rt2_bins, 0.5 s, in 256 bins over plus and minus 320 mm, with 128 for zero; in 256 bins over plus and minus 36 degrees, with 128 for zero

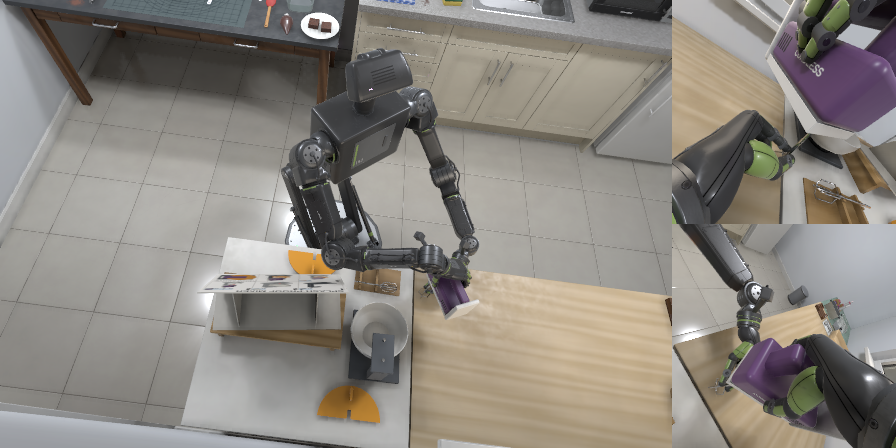R 576 -14 1007, 23 -6 -97, 27 96 0, 69, tips 17 4 124, 21 88 126, 5 88 126, -12 88 122, -27 85 109. L 550 -23 869, -30 -90 -33, -95 32 -1, 0, tips 16 -37 124, 17 -53 126, 6 -45 63, -10 -43 56, -22 -42 51. Base. Camera 698 -662 2295, -34 32 -89, 57 82 8

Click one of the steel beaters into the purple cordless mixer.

0 128 128 128 128 128 128 110 128 128 128 128 128 128 128 128 128 128 128 128 128 128 128 128 128 128 128 128 128 203 127 137 129 127 118 129 128 128 130 128 128 129 128 129 129 128 128 128
